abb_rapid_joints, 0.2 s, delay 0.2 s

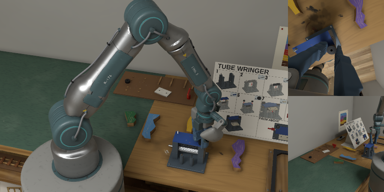R joints 41 34 117 0 28 166, 393 -311 125, 0 0 -100, -44 -90 0, 25. Torso joints 265. Base. Camera -662 -732 1238, 66 43 -62, 52 -85 -3
MoveAbsJ [40.5,34.2,117.2,-0.2,28.3,166.1], vmax, fine, tool0;
g_MoveTo 25.5;
Set_torso [264.8];
Set_base [0.0,0.0,0.0];

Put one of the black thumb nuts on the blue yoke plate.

MoveAbsJ [40.7,34.2,117.2,0.8,28.5,167.8], vmax, fine, tool0;
g_MoveTo 14.0;
Set_base [0.1,0.0,0.0];
